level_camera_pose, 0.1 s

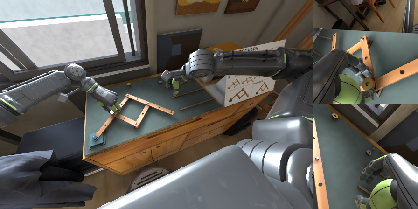R 78 360 378, 0 100 0, -36 0 93, 30, tips 15 24 124, 24 69 126, 6 69 125, -10 41 66, -21 39 59. L -226 440 308, 1 100 0, -96 1 27, 18, tips 16 -29 124, 24 -61 125, 6 -63 125, -10 -43 56, -22 -41 51. Base. Head -21 51. Camera 496, 0 78 63, 100 0 0
R519590344500600500464500593030t500500500i500500500m500500500r500500500l500500500 L444610327501600500404501527018t500500500i500500500m500500500r500500500l500500500 B500500500 E500500

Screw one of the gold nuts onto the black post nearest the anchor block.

Rt500499500 L444610327501600499427501568003t499485495i499507498m499507497 E501500
